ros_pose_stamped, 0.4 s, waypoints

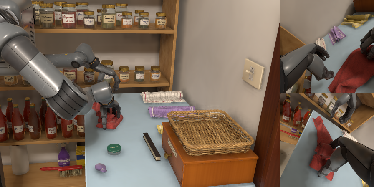R 421 86 18, 4 5 -100, 36 93 6, 88, tips 17 -3 125, 28 99 126, 6 104 125, -17 101 121. L 438 277 103, 9 0 -100, -99 -8 -9, 49, tips 16 -14 123, 27 -80 124, 6 -80 124, -16 -80 121. Base. Camera 342 -1144 630, 17 92 -36, 99 -16 4
right_pose: {position: {x: 0.4211, y: 0.0863, z: 0.0178}, orientation: {x: 0.183, y: 0.983, z: 0.029, w: 0.013}}
right_gripper: {position: 0.0879}
right_thumb: {thumb_x: 0.0165, thumb_y: -0.0031, thumb_z: 0.1246}
right_index: {index_x: 0.0283, index_y: 0.0987, index_z: 0.1258}
right_middle: {middle_x: 0.0056, middle_y: 0.1039, middle_z: 0.1250}
right_ring: {ring_x: -0.0174, ring_y: 0.1007, ring_z: 0.1213}
left_pose: {position: {x: 0.4378, y: 0.2771, z: 0.1026}, orientation: {x: -0.733, y: 0.679, z: -0.033, w: 0.028}}
left_gripper: {position: 0.0493}
left_thumb: {thumb_x: 0.0163, thumb_y: -0.0139, thumb_z: 0.1235}
left_index: {index_x: 0.0266, index_y: -0.0799, index_z: 0.1243}
left_middle: {middle_x: 0.0056, middle_y: -0.0795, middle_z: 0.1242}
left_ring: {ring_x: -0.0155, ring_y: -0.0800, ring_z: 0.1210}
base: {forward: 0.0000, left: 0.0000, turn_left: 0.000}

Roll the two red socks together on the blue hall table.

right_pose: {position: {x: 0.4191, y: 0.0805, z: 0.0182}, orientation: {x: 0.183, y: 0.982, z: 0.037, w: 0.015}}
right_gripper: {position: 0.0809}
right_thumb: {thumb_x: 0.0165, thumb_y: -0.0013, thumb_z: 0.1234}
right_index: {index_x: 0.0282, index_y: 0.0950, index_z: 0.1245}
right_middle: {middle_x: 0.0056, middle_y: 0.0965, middle_z: 0.1246}
right_ring: {ring_x: -0.0172, ring_y: 0.0941, ring_z: 0.1213}
left_pose: {position: {x: 0.4379, y: 0.2772, z: 0.1026}, orientation: {x: -0.732, y: 0.680, z: -0.033, w: 0.027}}
left_gripper: {position: 0.0495}
left_thumb: {thumb_x: 0.0164, thumb_y: -0.0141, thumb_z: 0.1235}
left_index: {index_x: 0.0263, index_y: -0.0793, index_z: 0.1243}
left_ring: {ring_x: -0.0155, ring_y: -0.0801, ring_z: 0.1210}
base: {forward: 0.0001, left: 0.0000, turn_left: 0.000}
